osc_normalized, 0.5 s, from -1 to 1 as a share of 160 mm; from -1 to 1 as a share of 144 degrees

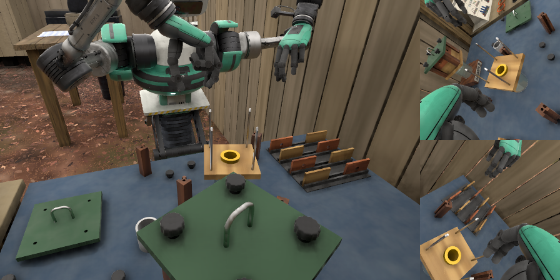R 541 -42 337, 15 3 -99, -12 99 1, 46, tips 15 16 124, 24 77 125, 6 77 125, -10 40 66, -21 39 60. L 405 279 294, 12 7 -99, -54 84 -1, 69, tips 15 -5 124, 24 -89 126, 7 -89 125, -10 -40 66, -21 -39 59. Base. Camera 1057 -170 513, -82 26 -51, 30 95 0

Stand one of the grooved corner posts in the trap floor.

[-0.037, -0.222, -0.257, -0.001, 0.000, 0.141, 0.05, 0.000, 0.000, 0.000, 0.000, 0.000, 0.000, 0.000, 0.000, 0.000, 0.000, 0.000, 0.000, 0.000, 0.000, 0.000, 0.000, 0.000, 0.000, 0.000, 0.000, 0.000, -0.44, 0.000, 0.000, 0.000, 0.000, 0.000, 0.000, 0.000, 0.000, 0.000, 0.000, 0.000, 0.000, 0.000, 0.000, 0.000, 0.000, 0.000, 0.000]
